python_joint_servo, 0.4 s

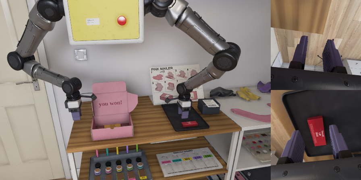R joints -23 52 -32 98 31 -51 -62, 175 -400 86, 0 0 -100, 100 10 0, 48. L joints 28 47 -125 127 1 -74 29, 39 207 177, 0 0 -100, -99 -10 0, 30. Torso joints 741. Base. Camera -875 -98 677, 93 -1 -37, -2 -100 -3
right.servo_j([-0.403, 0.904, -0.556, 1.714, 0.547, -0.892, -1.077])
right.gripper.move(0.048)
left.servo_j([0.495, 0.816, -2.178, 2.221, 0.020, -1.297, 0.501])
left.gripper.move(0.030)
torso.move(0.741)
base.move(0.000, 0.000, 0.000)

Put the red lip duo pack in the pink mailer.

right.servo_j([-0.398, 0.961, -0.538, 1.600, 0.681, -0.787, -1.202])
left.servo_j([0.496, 0.816, -2.178, 2.220, 0.022, -1.297, 0.501])
